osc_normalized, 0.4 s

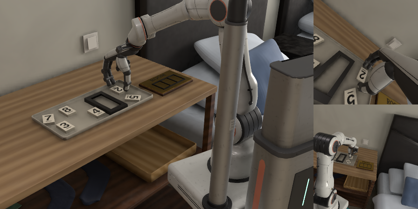R 620 159 43, -3 -1 -100, 95 31 -3, 67, tips 22 22 177, 34 110 178, 9 110 178, -14 57 94, -30 56 85. Base. Camera -770 776 785, 76 -44 -48, -49 -87 1

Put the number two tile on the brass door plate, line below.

[0.031, 0.013, -0.010, 0.007, -0.019, 0.000, 0.02, 0.000, 0.000, 0.000, 0.000, 0.000, 0.000, 0.000, 0.000, 0.000, 0.000, 0.000, 0.000, 0.000, 0.000, 0.000, 0.000, 0.000, 0.000]
